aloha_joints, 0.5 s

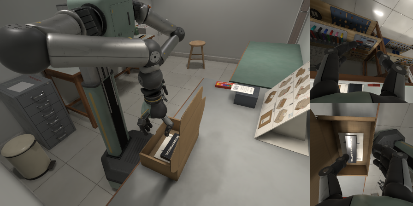R joints 105 73 -118 124 -76 -4 -35, 394 -368 920, 1 0 -100, -99 10 -1, 61, tips 0 -41 145, 23 38 147, 0 38 147, -23 39 147. L joints 56 29 -120 125 -72 -75 98, 281 138 736, 41 0 -91, 0 100 0, 99, tips 0 49 145, 23 -19 146, 0 -69 146, -23 -47 147. Torso joints 768. Base. Camera 568 -808 1388, -29 76 -58, 95 30 -9
[0.981, 0.507, -2.099, 2.181, -1.252, -1.308, 1.715, 0.79, 0.000, 0.049, 0.145, 0.023, -0.019, 0.146, 0.000, -0.069, 0.146, -0.023, -0.047, 0.147, 1.826, 1.280, -2.055, 2.165, -1.324, -0.076, -0.610, 0.48, 0.000, -0.041, 0.145, 0.023, 0.038, 0.147, 0.000, 0.038, 0.147, -0.023, 0.039, 0.147, 0.768, 0.000, 0.000, 0.000]

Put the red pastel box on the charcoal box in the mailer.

[0.979, 0.506, -2.098, 2.180, -1.253, -1.308, 1.715, 0.79, 0.000, 0.049, 0.145, 0.023, -0.019, 0.146, 0.000, -0.069, 0.146, -0.023, -0.048, 0.147, 1.818, 1.156, -2.007, 2.312, -1.341, -0.073, -0.646, 0.49, 0.000, -0.040, 0.145, 0.023, 0.038, 0.146, 0.000, 0.039, 0.147, -0.023, 0.039, 0.147, 0.768, 0.000, 0.000, 0.000]
